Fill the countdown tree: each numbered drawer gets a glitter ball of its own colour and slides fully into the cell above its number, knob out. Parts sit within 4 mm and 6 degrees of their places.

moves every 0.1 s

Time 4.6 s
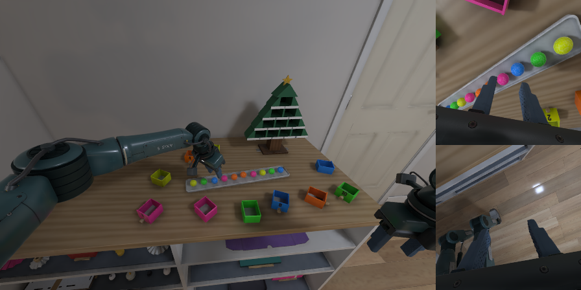C532 R595603298500600500599500488060e621507240 L498614371523593528421501561036e433551303 E493532

L517514515504490498500
L506506508503495499500
hold
hold
hold
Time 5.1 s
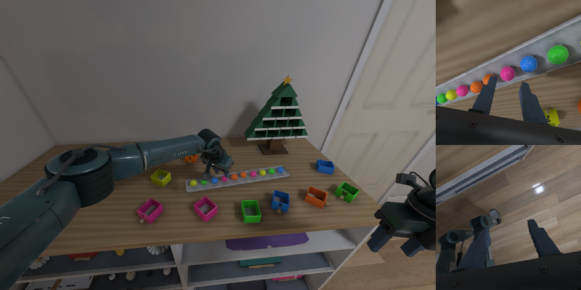C532 R595603298500600500599500488060e621507240 L503618375522592534415501553036e439554303 E493532

hold
L500500501
L501504502
L503511503501501500500
L505517505
L506521507
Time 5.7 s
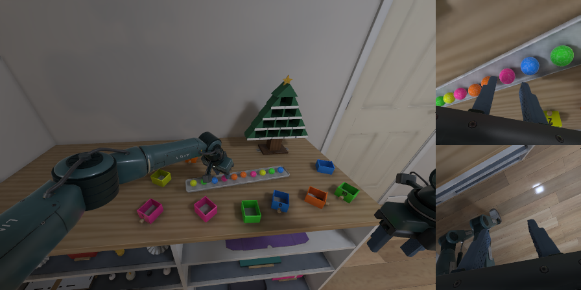C532 R595603298500600500599500488060e621507240 L504622376522591535416500554036e442557303 E493532

L505519506
L503512504
L501506502
hold
hold
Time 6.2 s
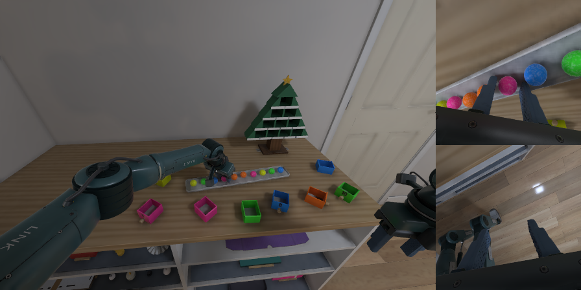C532 R595603298500600500599500488060e621507240 L505628378522591535416500554036e447561302 E493532

L500500501500500500497
hold
hold
L500500499500500500497
hold
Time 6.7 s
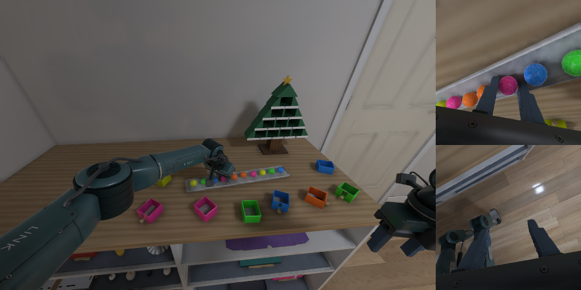C532 R595603298500600500599500488060e621507240 L506628378522591534416500554030e447561302 E493532

L500499500500500500497
hold
L500500500500500500497
hold
L500500500500500500497
L500500500500500500497
hold
L500500500500500500497
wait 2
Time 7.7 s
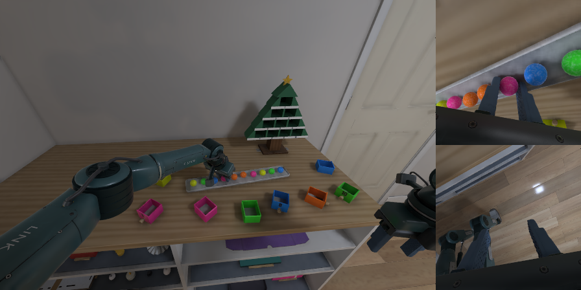C532 R595603298500600500599500488060e621507240 L505628378522591534416500554026e447561302 E493532

L499494498
L496487495500501500500
L489479490500505500500
L482474485499510501500
L470473479498520502500
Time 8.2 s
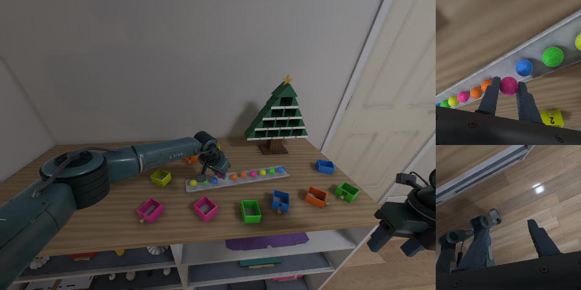C532 R595603298500600500599500488060e621507240 L500619373525592531422499563026e437555303 E493532

L459476473497530502500
L450480469497535502500
L446482466498538503500
L445486465498539503500
L444490466498539503500
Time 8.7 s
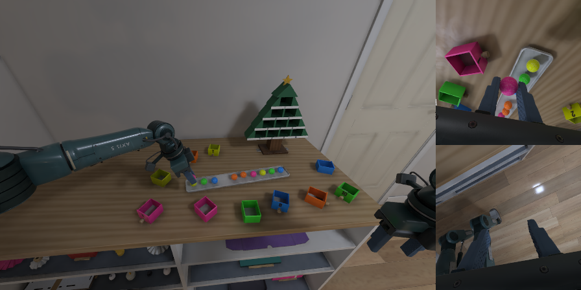C532 R595603298500600500599500488060e621507240 L473609356533594509476499597026e408551295 E493532

L442495466499540504500
L441499466499539504500
L445505467499537504500e470497478
L452509472500532503500
L464512480500524502500
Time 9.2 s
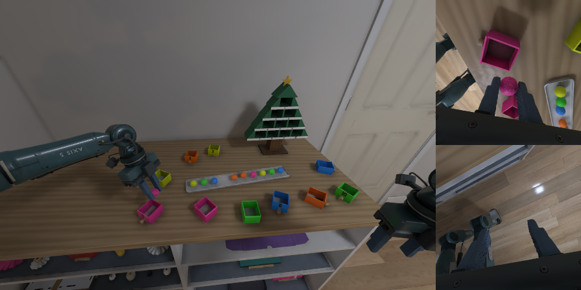C532 R595604298500600500599500488060e621508241 L445611340526596490539499592026e390551284 E493532

L477513488500515501500
L490508494500507501500
hold
hold
hold
hold
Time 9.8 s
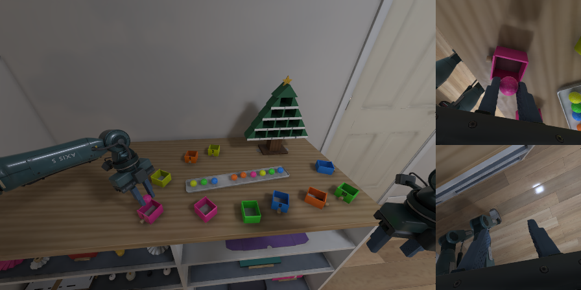C532 R595604298500600500599500488060e621508241 L441614337524596487547500588026e388552281 E493532

L501505500499500500500
L502511499
L503518498
L503522498500499500500
L502522498
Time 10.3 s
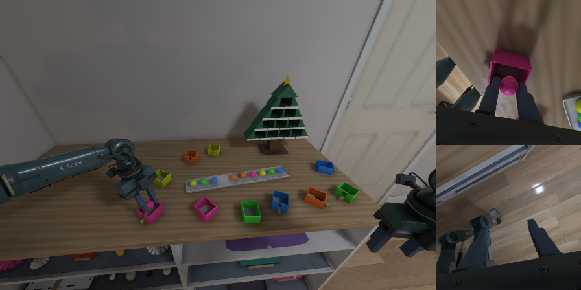C532 R595604298500600500599500488060e621508241 L442622337524596486547501588026e388556282 E493532

L500519500
L499513500
L500508500500500500504
hold
hold
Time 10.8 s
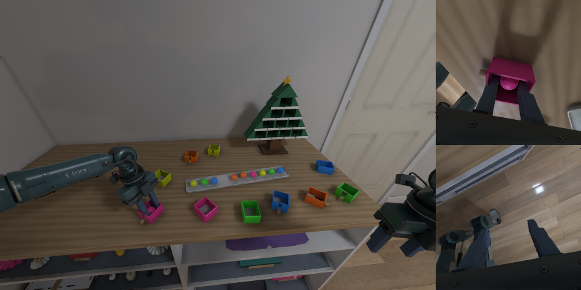C532 R595604298500600500599500488060e621508241 L442627336524596486547501588030e389559282 E493532

hold
hold
hold
hold
hold
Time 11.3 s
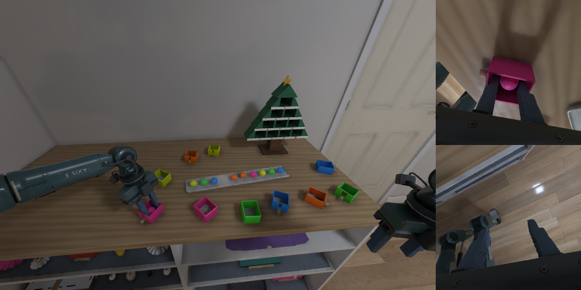C532 R595604298500600500599500488060e621508241 L442627336524596486547501588030e389558282 E493532

L500493500501500500500
L500486500
L500480500
L499479500500501500500
L497485498502507503500
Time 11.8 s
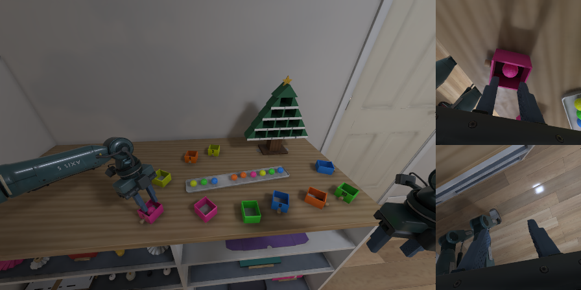C532 R595604298500600500599500488060e621508241 L442619336524596487548500588030e388555281 E493532

L495494494505516507500
L491500490510528512500
L487502487515538515510
L486501487520545515500e485488485
L488501487522547512500e479489477
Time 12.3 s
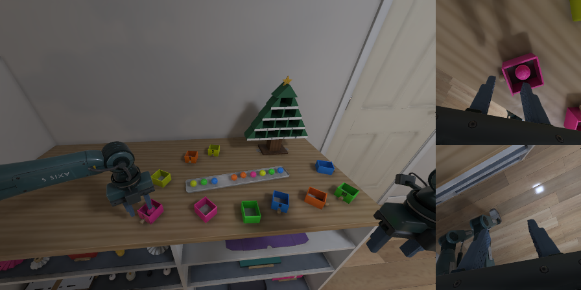C532 R595604298500600500599500488060e621508241 L436618331498600507591499542040e384551277 E493532

L490501488524548508500
L492501488525547504500
L495499488524544500500
L497499488521540497500
L499499491515530496500
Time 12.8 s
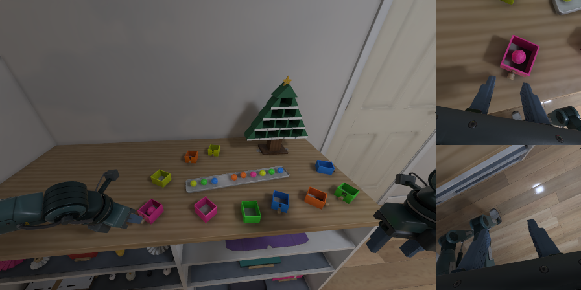C532 R595604298500600500599500488060e621508241 L433618324517588545593500464040e370551254 E493532

L499499494509519496500
L500500497504509498500
hold
L500500500500500500500
hold
L500501501500500500486
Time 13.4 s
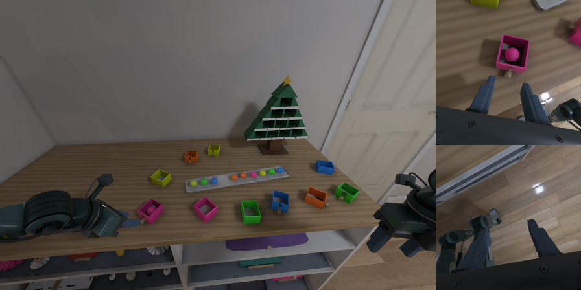C532 R595604298500600500599500488060e621508241 L433618323525585547588500453040e367552247 E493532

L502508504
L504516508499499500500
L506523511
L506525512500499500500
L504519508
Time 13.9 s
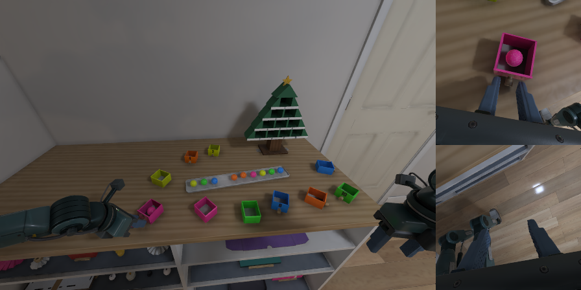C532 R595604298500600500599500488060e621508241 L436628328525585547589500454026e370555253 E493532

L503510504
L501504502
hold
hold
L500500499500500500482
hold
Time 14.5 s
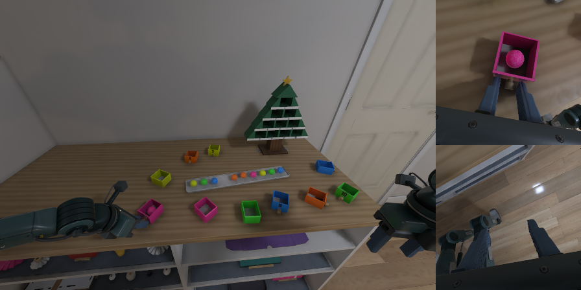C532 R595604298500600500599500488060e621508241 L436630328525585547589500454026e370557255 E493532

L500500500
hold
hold
hold
L500500500500500500497
L500500500500500500497
L500500500500500500504
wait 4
L500490500
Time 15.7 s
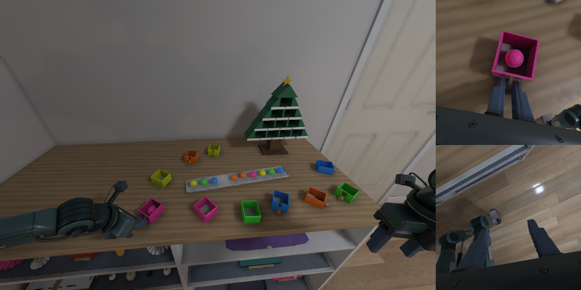C532 R595604298500600500599500488060e621508241 L436630328524585547589500454012e370557255 E493532

L500478500e498487498
L500462500
L500451500
L500442499
L501441500
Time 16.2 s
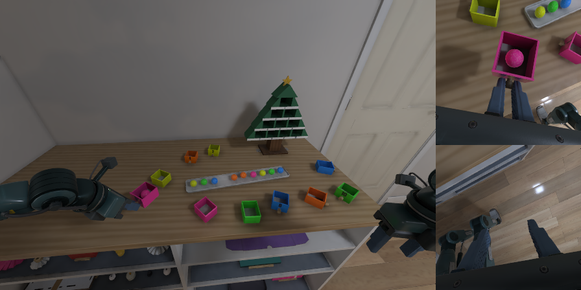C532 R595604298500600500599500488060e621508241 L436605328524585547589500454012e369548252 E493532

L500454500
L500472500
L500487500
hold
hold
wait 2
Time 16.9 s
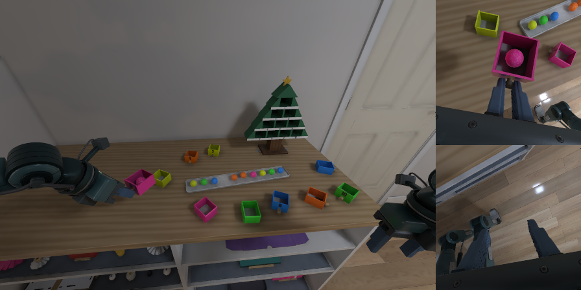C532 R595604298500600500599500488060e621508241 L436595328524585547589500454012e368544250 E493532

hold
B501499495
B504497485
B507494474
L501500501 B510491464
B512488454
